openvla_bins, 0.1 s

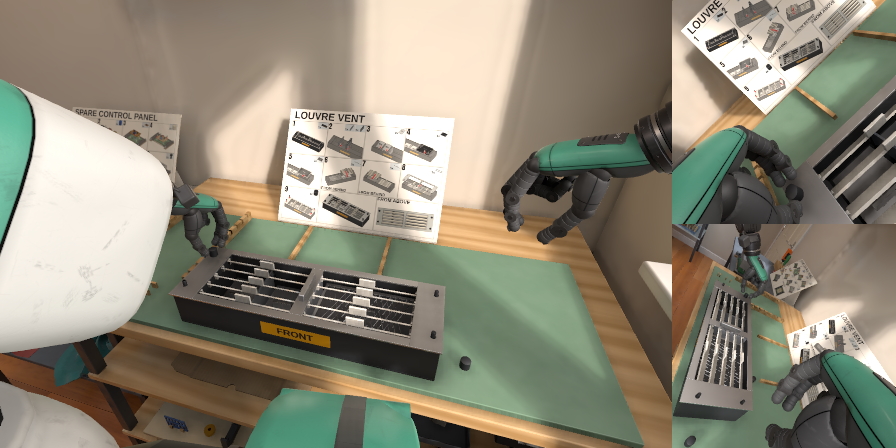R 242 3 439, -12 77 63, -75 -49 45, 20, tips 15 29 125, 23 64 125, 7 64 126, -10 40 66, -21 40 59. L -240 41 684, 3 84 55, -45 50 -74, 20, tips 15 -29 124, 24 -64 125, 7 -65 126, -10 -40 66, -22 -39 59. Base. Camera 499, -1 -85 -52

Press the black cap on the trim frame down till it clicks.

128 128 128 128 128 128 52 128 128 128 128 128 128 128 128 128 128 128 128 128 128 128 128 129 128 128 128 128 53 128 128 128 128 128 128 128 128 128 128 128 128 128 128 128 128 128 128
